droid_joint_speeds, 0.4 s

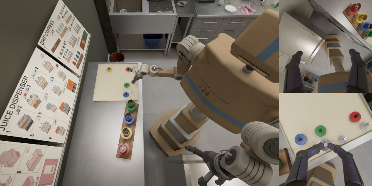R joints -15 -3 46 108 2 -71 110, 195 -571 115, 18 -39 -90, -91 -42 0, 8, tips 0 -12 146, 0 13 146. L joints 143 6 -122 85 -73 55 -108, 383 142 559, 0 0 -100, 0 -100 0, 126, tips 0 75 146, 0 -74 147. Torso joints 708. Base. Camera 567 -12 1134, -29 -36 -89, -79 62 0

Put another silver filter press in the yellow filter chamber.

[0.02, 0.29, -0.44, 0.54, -0.06, -0.67, 0.28, 1.00, 0.000, 0.000, 0.000, 0.000, 0.000, 0.000, 0.00, 0.00, 0.00, -0.01, 0.00, 0.01, 0.00, 0.00, 0.000, 0.000, 0.000, 0.000, 0.000, 0.000, -0.002, 0.000, 0.000, 0.000]
